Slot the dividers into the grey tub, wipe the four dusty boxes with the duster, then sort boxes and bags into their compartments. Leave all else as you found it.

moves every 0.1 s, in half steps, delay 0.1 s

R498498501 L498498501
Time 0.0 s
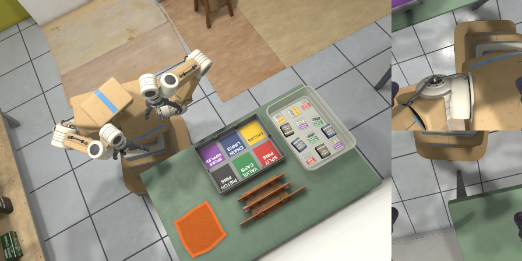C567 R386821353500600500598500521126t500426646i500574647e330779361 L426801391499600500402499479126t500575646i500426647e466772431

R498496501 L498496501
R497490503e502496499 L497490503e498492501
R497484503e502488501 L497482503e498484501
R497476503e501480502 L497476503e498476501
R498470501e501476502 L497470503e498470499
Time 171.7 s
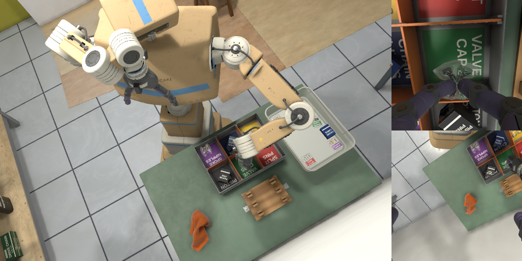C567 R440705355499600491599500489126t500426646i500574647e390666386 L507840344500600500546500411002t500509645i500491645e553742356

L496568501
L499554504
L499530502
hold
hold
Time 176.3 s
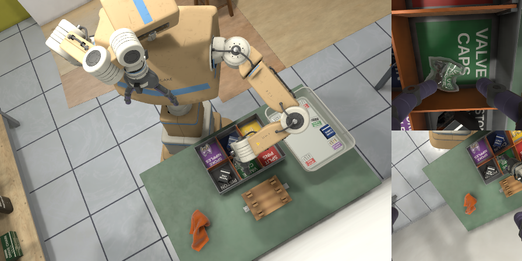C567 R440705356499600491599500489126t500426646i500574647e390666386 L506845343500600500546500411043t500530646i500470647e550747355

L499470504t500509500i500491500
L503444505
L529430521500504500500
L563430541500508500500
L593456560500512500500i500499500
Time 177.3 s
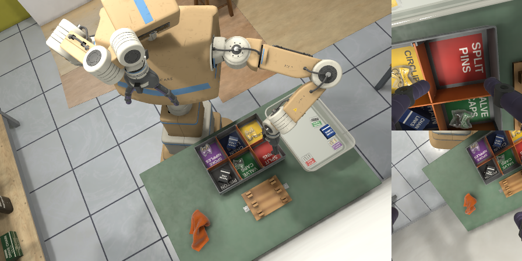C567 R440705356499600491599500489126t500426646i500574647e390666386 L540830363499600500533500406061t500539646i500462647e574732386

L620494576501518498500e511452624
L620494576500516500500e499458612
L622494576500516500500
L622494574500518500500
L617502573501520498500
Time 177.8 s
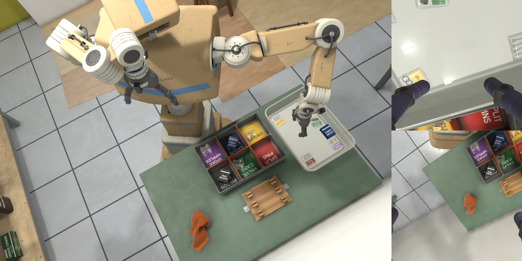C567 R440705356499600491599500489126t500426646i500574647e390666386 L571830381499600500519501402061t500539646i500462647e577720416

L613514570499520498500
L587542554499514498500e504518495
L558568537
L530572519
L512562510
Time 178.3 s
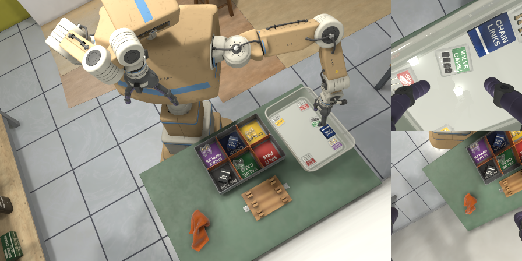C567 R440705356499600490599500489126t500426646i500574647e390665386 L595841394499600500508500400061t500539646i500462647e577720419

Re504504499 L499534502e504520455
hold
hold
hold
L496516501t500494500i500506500
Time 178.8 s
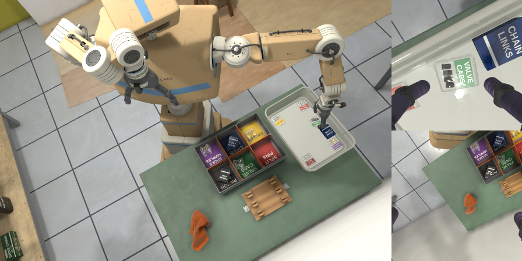C567 R440705356499600491599500489126t500426646i500574647e390665386 L595847395500600500508500400061t500539646i500462647e578725411

L496534499500502500500t500488500i500512500
L496534499t500488500i500512500
L498522501t500488500i500512500
L497510503t500488500i500512500
Lt500488500i500512500
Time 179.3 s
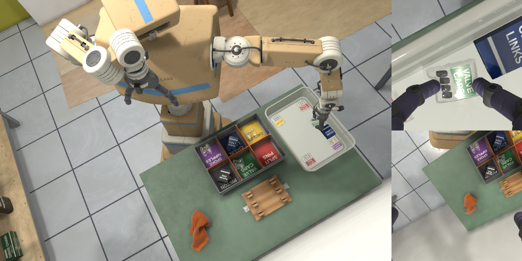C567 R440705355499600491599500489126t500426646i500574647e390665386 L595854394500600500507501400033t500525646i500475647e577729402

Lt500497499i500504499
Lt500491497i500511496
Lt500488496i500517494
Lt500487496i500517494
Li500513496
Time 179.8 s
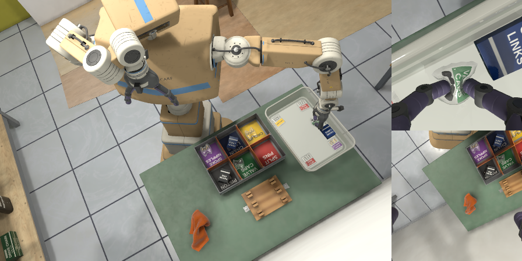C567 R440705356499600491599500489126t500426646i500574647e390665386 L595855394500600500507500400008t500513644i500488644e577730401

Lt500493498i500509497
hold
L498486501i500509497
L498462501t500493497e505472535
Re505504497 L496430501t500492497i500510497e502452559
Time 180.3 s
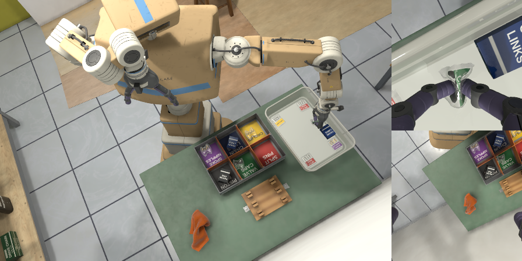C567 R440705355499600491599500489126t500426646i500574647e390665386 L595853394500600500507500400003t500511645i500491644e577730402

L492398500e496432574
L476386489500498500500i500510496
L446398470499492502500t500492497i500511496
L416428451499488502500
L393464436500484500500
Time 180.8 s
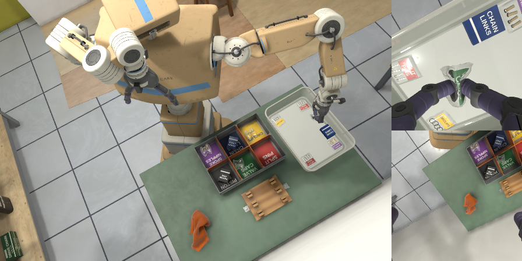C567 R440705356499600491599500489126t500426646i500574647e390665386 L587830390500600500510500401003t500510645i500491645e576714419

L382492431500482500500t500491496i500512495
L377504428499480502500
L377504430499480502500
L377504430499482502500
L378504430499482502500
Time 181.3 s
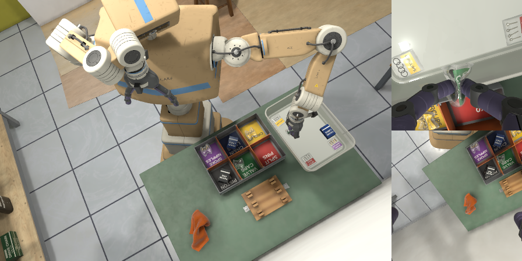C567 R440705355499600491599500489126t500426646i500574647e390665386 L558829373500600500526500403002t500510645i500492645e578719409

L375504429499482502500
L378506430500480500500
L380510431500478500500e448564367
L395522439500480500500e438552381
L412544452500486500500
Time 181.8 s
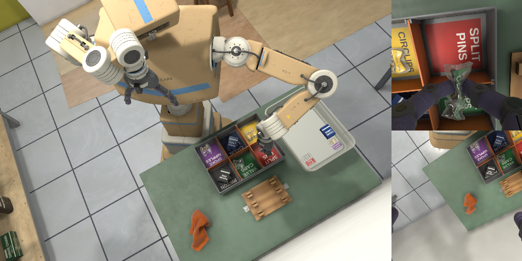C567 R440705355499600491599500489126t500426646i500574647e390665386 L527831355500600500542500409002t500510645i500492645e571736379

L438566470500492500500
L466576486
L488572497
L498564501
L499548502
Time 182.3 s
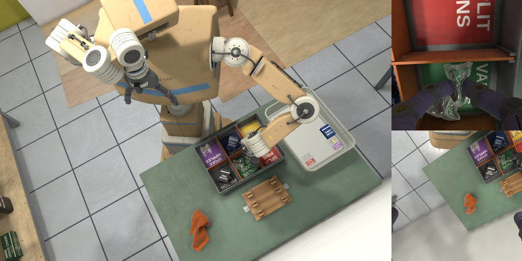C567 R440705356499600490599500489126t500426646i500574647e390665386 L516849349500600500547500411002t500510645i500492645e559749365

L499522502
L499504502
hold
hold
hold
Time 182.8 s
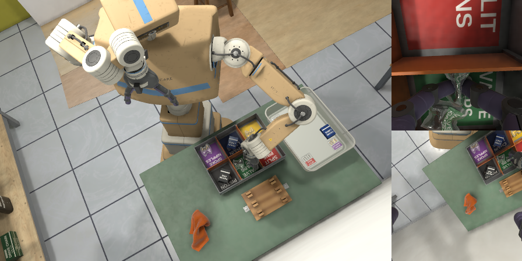C567 R440705356499600491599500489126t500426646i500574647e390665386 L516854349500600500546500411002t500510645i500492645e557752365

Lt500492497i500510496
Lt500501499i500500499
Lt500513501i500486502
Lt500519501i500479502
Lt500517501i500480502
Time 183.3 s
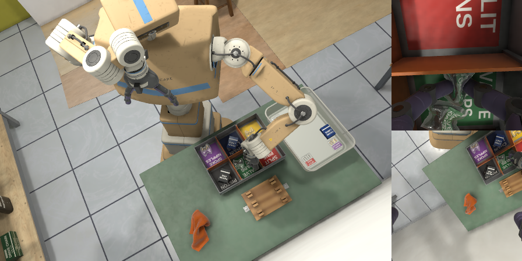C567 R440705356499600491599500489126t500426646i500574647e390665386 L516854349500600500546500411016t500518646i500485646e558752365

Lt500509500i500486500
Lt500502500i500490500
Li500492500
hold
hold
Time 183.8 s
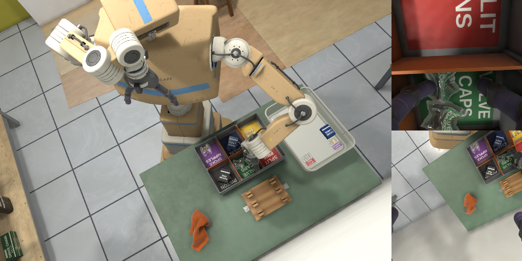C567 R440705356499600491599500489126t500426646i500574647e390665386 L516854349500600500546500411046t500530646i500468646e558752365

L497496503i500498501
L497494503i500499501
L498490501i500500501
L499478502i500501501
L499466502i500503500
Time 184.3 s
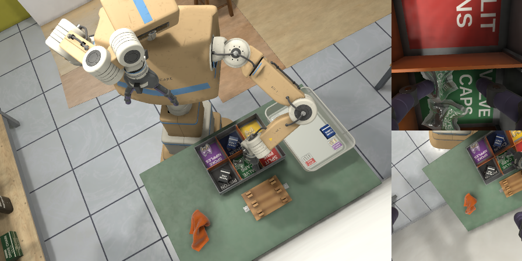C567 R440705356499600491599500489126t500426646i500574647e390665386 L516853349500600500546500411047t500530646i500467647e558752365

L499456502i500503500
L498460501i500503499
L498476501
L498490501
hold
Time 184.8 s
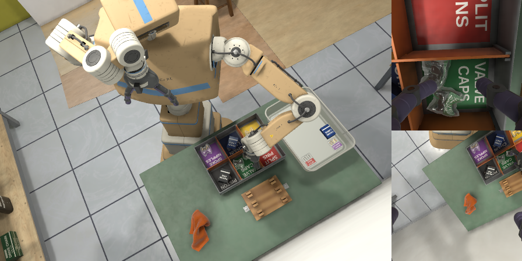C567 R440705356499600491599500489126t500426646i500574647e390665386 L516845349500600500546500411043t500530646i500470646e560748365

hold
hold
hold
hold
hold
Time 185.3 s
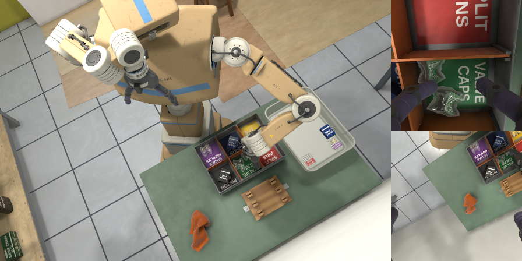C567 R440705356499600491599500489126t500426646i500574647e390665386 L516845349500600500546500411043t500530646i500471646e559748365

hold
L497466503t500512500i500488500
L502436509500502500500
L524426538501512502500
L550434574504526507500i500496500
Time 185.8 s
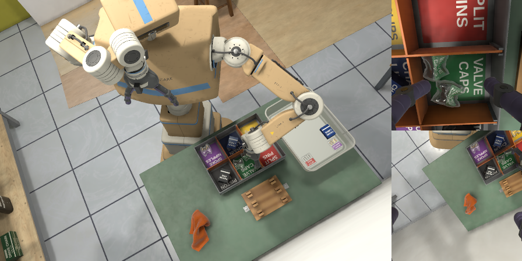C567 R440705355499600491599500489126t500426646i500574647e390665386 L517837350500600500545500411062t500540646i500461646e561745365

L570458603506536510500
L580480621505542512500
L583490624505544512500
L581492623504546509500
L580496622496546501500e507420629
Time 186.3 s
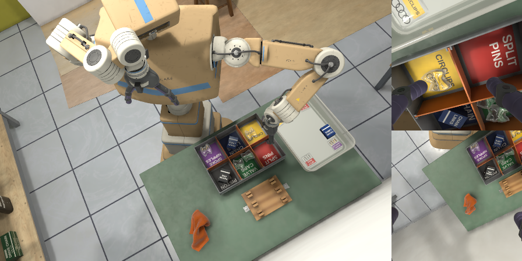C567 R440705356499600491599500489126t500426646i500574647e390665386 L536830377491599505513506401066t500542646i500459646e577729394

L577506617489542495500
L556538589488530490500
L538568557493520490500
L518578524496510491500
L506566508498504493500
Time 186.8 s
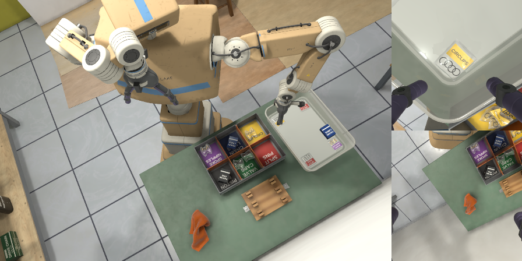C567 R440705356499600490599500489126t500426646i500574647e390666386 L552840399498600501485501401066t500542646i500459646e577718412

L498538501
hold
hold
hold
hold
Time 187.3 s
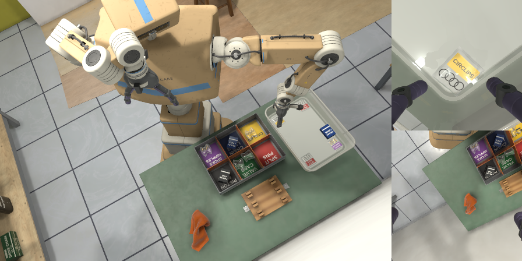C567 R440705356499600490599500489126t500426646i500574647e390665386 L552847399500600500485500401066t500542646i500459646e578726405

hold
hold
L498518499t500492500i500508500
L499536498t500488500i500512500
L499538498t500488500i500512500
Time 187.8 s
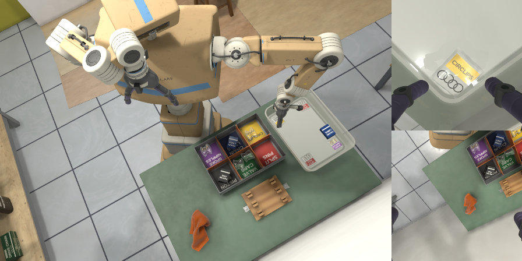C567 R440705356499600490599500489126t500426646i500574647e390665386 L552850399500600500485500401059t500537646i500462647e578727404

L498524499t500488500i500512500
L498510501t500488500i500512500
Lt500488500i500512500
Lt500496499i500504499
Lt500491497i500511497
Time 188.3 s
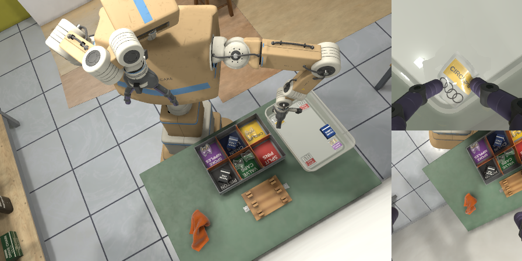C567 R440705356499600491599500489126t500426646i500574647e390665386 L552854398500600500485500401027t500522647i500478647e577732399

Lt500487495i500517494
hold
Li500512496
Lt500494499i500508498
hold
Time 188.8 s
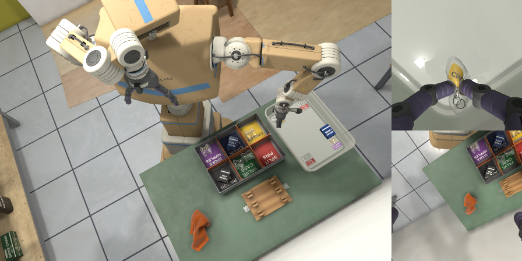C567 R440705356499600491599500489126t500426646i500574647e390666386 L552855398500600500485500401004t500511643i500491642e577732398

Lt500494499i500507498
Lt500493498i500508497
L499490502
L499466504i500509497
L498434501499500502500t500493498
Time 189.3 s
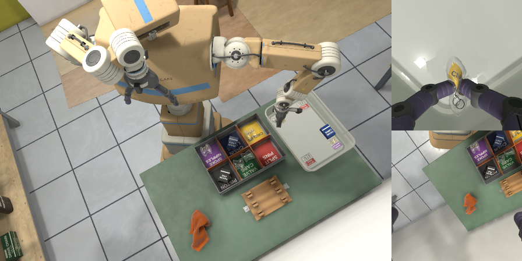C567 R440705355499600491599500489126t500426646i500574647e390665386 L552853398500600500485500401002t500510644i500491643e577732399

L496402501501500504500t500493497e501416571
L483390495504494507500t500492497i500510496e494416571
L455402483515472513500
L430438468527448516500
L413482456539426517500i500511496
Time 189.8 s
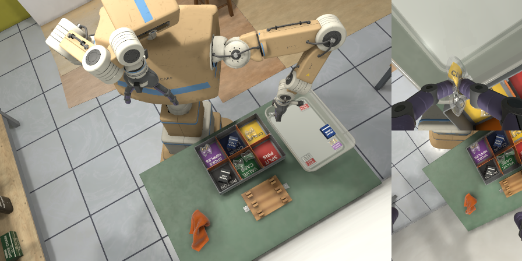C567 R440705356499600490599500489126t500426646i500574647e390665386 L546831396493600506497506400002t500510645i500491644e577715413

L409522455539422515500
L421552465518440501500
L443568480496464486500t500491497
L466574495481484478500t500491496
L483570501478496475500
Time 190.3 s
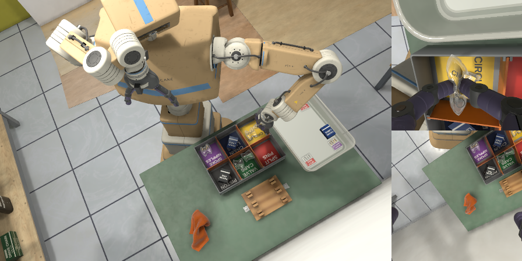C567 R440705355499600491599500489126t500426646i500574647e390665386 L528841388485598514545520413002t500510645i500492644e576733393

L495562505478500475500i500511496
L497550503483500481500
L499526504490500491500i500512495
L499506502495500496500
Lt500490496
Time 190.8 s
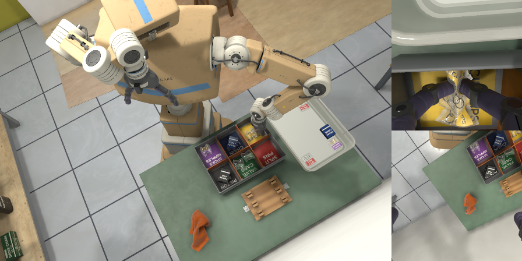C567 R440705355499600491599500489126t500426646i500574647e390666386 L527854388500600500547501412002t500510645i500492644e572746387

hold
hold
hold
hold
hold
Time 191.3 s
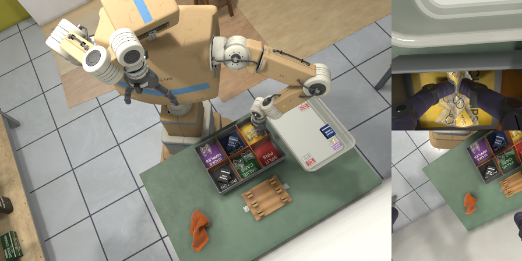C567 R440705356499600491599500489126t500426646i500574647e390666386 L527854388500600500547500412002t500510645i500492644e572746388

hold
hold
hold
Lt500491496i500511496
Lt500500498i500501499
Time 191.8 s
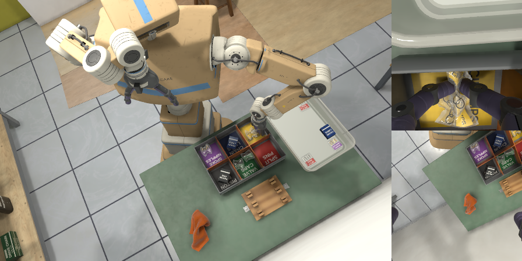C567 R440705356499600491599500489126t500426646i500574647e390666386 L527854388500600500547500412002t500510646i500492644e572746388

Lt500513500i500487501
Lt500519501i500479502
Lt500518501i500478502
Lt500509500i500486501
Lt500503500i500495500
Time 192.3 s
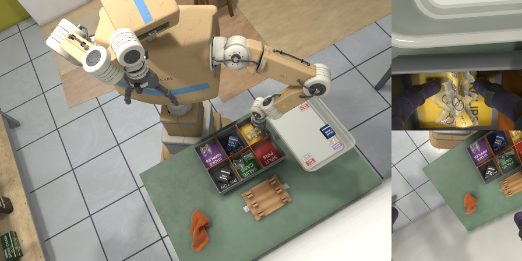C567 R440705356499600491599500489126t500426646i500574647e390666386 L527854388500600500547500412040t500528646i500472646e572746388

hold
Li500501500
L498496501t500501500
hold
Lt500502500
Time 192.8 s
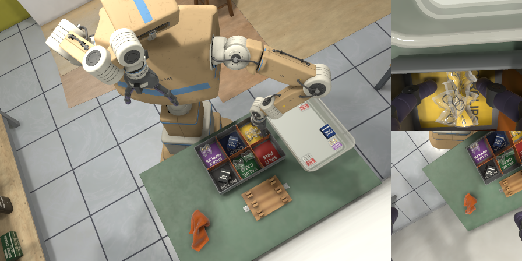C567 R440705356499600491599500489126t500426646i500574647e390666386 L527854388500600500547500412043t500530646i500470646e572746388

L499490502
L499478502
L498468501t500500501
L497460503t500499500
L498460501
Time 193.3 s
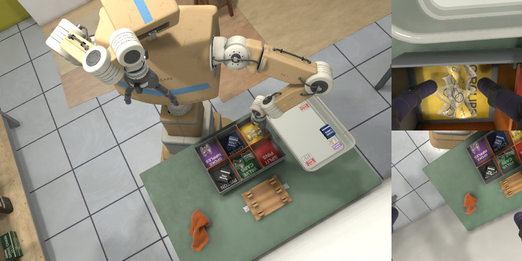C567 R440705356499600491599500489126t500426646i500574647e390666386 L527850388500600500547500412044t500531646i500470646e573744388

L498472501
hold
hold
hold
hold
hold
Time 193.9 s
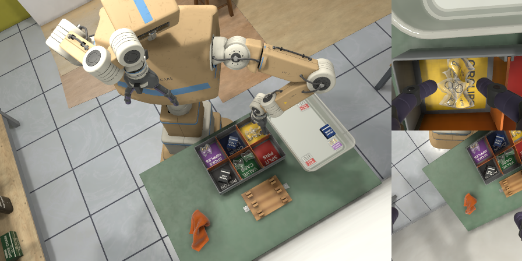C567 R440705356499600491599500489126t500426646i500574647e390666386 L527845388500600500547500412043t500530646i500470646e574741389

hold
hold
hold
hold
hold
L500468500514500516500t500503500i500497500
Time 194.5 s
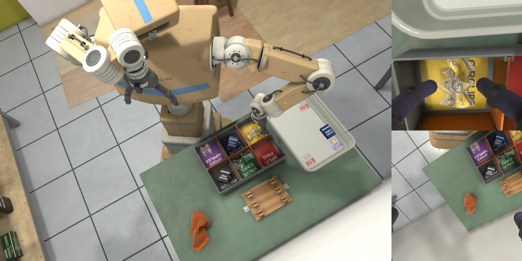C567 R440705356499600491599500489126t500426646i500574647e390665386 L527845388500600500547500412043t500530646i500470646e574741389

L508438502529498531500t500511500i500489500
L540424520531486532500
L576432540524474524500
L604454559509462505500e503406605
L622476570497456489500
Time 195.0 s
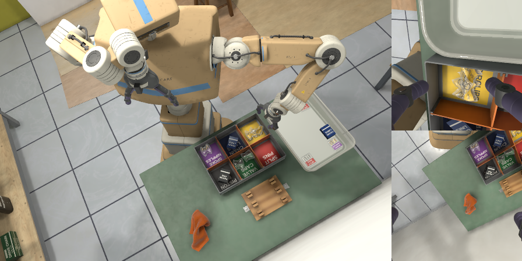C567 R440705355499600491599500489126t500426646i500574647e390665386 L537831393479596517555526420064t500541646i500460646e578724401

L625490573491454481500
L629492574490454476500
L627496572489448472500e478462562
L620508569489446472500e484488556
L596538556493462481500e500526523
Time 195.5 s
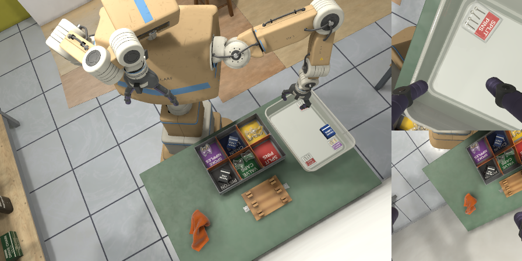C567 R440705356499600491599500489126t500426646i500574647e390666386 L570830410494600503587507450065t500541646i500460646e574706423

L569568543496482491500
L538580521499494496500
L517566507e523562427
L501536502e515538432
L495510503e506516464
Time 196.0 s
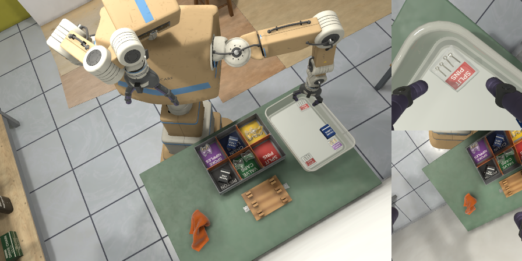C567 R440705356499600490599500489126t500426646i500574647e390666386 L584846417499600500593501462065t500541646i500460646e577719418

hold
hold
hold
L498498501
L498500499t500494500i500506500
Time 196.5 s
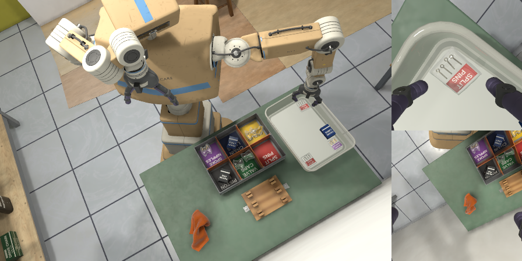C567 R440705356499600490599500489126t500426646i500574647e390665386 L584847417500600500593500462065t500541646i500460646e577720414

L499516502t500488500i500512500
L498534506498502499500t500488500i500512500
L496536505t500488500i500512500
L495526503t500488500i500512500
L496510501t500488500i500512500
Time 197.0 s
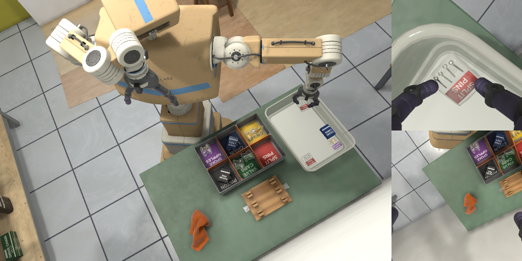C567 R440705355499600491599500489126t500426646i500574647e390665386 L584854417500600500592500461036t500526646i500473646e578728404

Lt500488500i500512500
L498502499t500501500i500511500
L500502500t500495498i500507498
Lt500490496i500513495
Lt500485495i500516493
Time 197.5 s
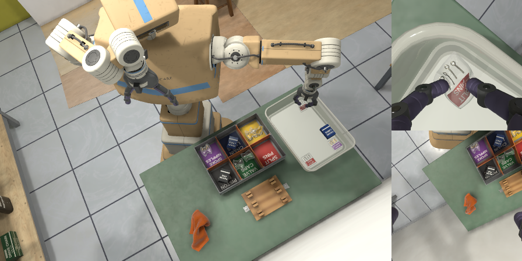C567 R440705356499600490599500489126t500426646i500574647e390665386 L583854417500600500592500462017t500518646i500484646e577730403

hold
hold
Lt500494498i500509497
L497488503t500494498
L497462503
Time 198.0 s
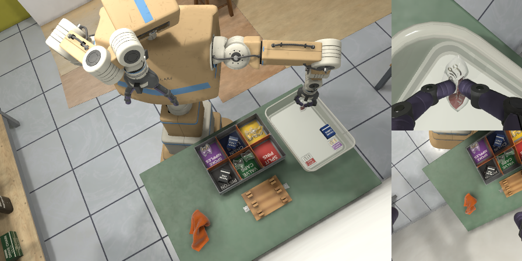C567 R440705356499600491599500489126t500426646i500574647e390665386 L583855417500600499592500461002t500510644i500491644e577730402

Re504502501 L496428499t500493498e501420546
L491394493t500492497i500509496e491388554
L481386480500506500500e481382545
L454402450500516500500t500492497i500510496e477406529
L431432420500528500500e483442508
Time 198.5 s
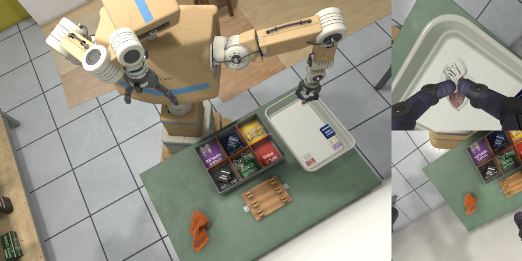C567 R440705356499600490599500489126t500426646i500574647e390665386 L581834414501600500591499459002t500510644i500491644e576709413

L416470401501534502500e498488485
L408494393501536502500e511526470
L404504392500536500500i500511496e517552461
L406506392498536499500
L406506392500536500500t500492497
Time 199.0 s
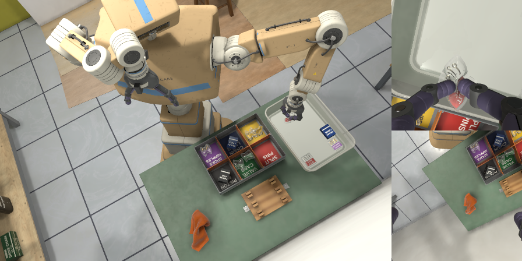C567 R440705355499600491599500489126t500426646i500574647e390665386 L559829388500600500575500434002t500509645i500491644e576707409

L405508394500536500500t500491496
L409510397500538500500
L413522403500538500500i500512495
L433544423501526498500
L452566449501514498500
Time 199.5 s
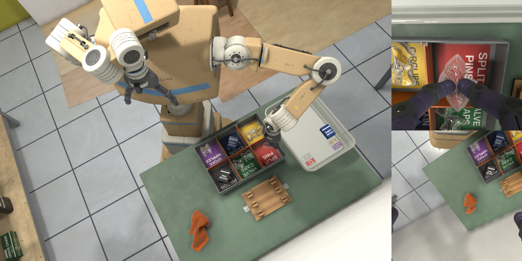C567 R440705355499600490599500489126t500426646i500574647e390665387 L535833362500600500550500413002t500509645i500491645e575734390

L474576474
L488576492498502499500
L498564501
L501550504
L499524502
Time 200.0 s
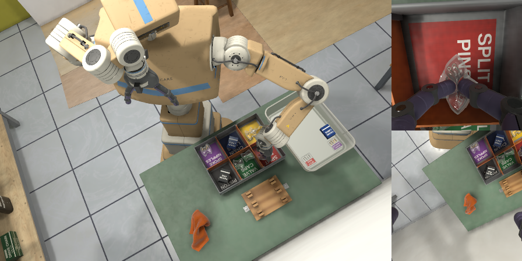C567 R440705356499600490599500489126t500426646i500574647e390665387 L531852356500600500546500411002t500509645i500491645e568751382

hold
hold
hold
hold
hold
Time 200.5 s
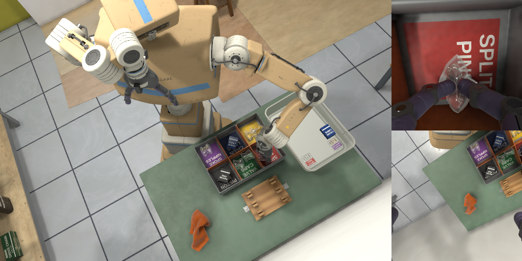C567 R440705356499600491599500489126t500426646i500574647e390665387 L531854356500600500546500411002t500509645i500491645e567753382

hold
hold
hold
Li500511495
Lt500499499i500503498
Lt500512501i500489501
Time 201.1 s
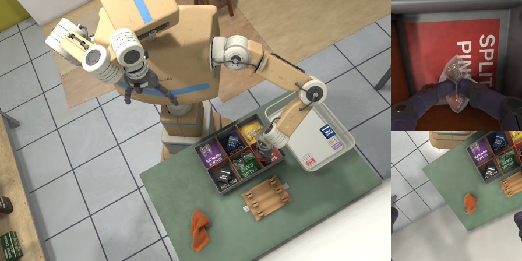C567 R440705356499600491599500489126t500426646i500574647e390665387 L531854356500600500546500411002t500509645i500491645e567752382

Lt500520501i500480502
Lt500520501i500479502
Lt500517501i500483502
Lt500511500i500491500
Lt500507500i500499500
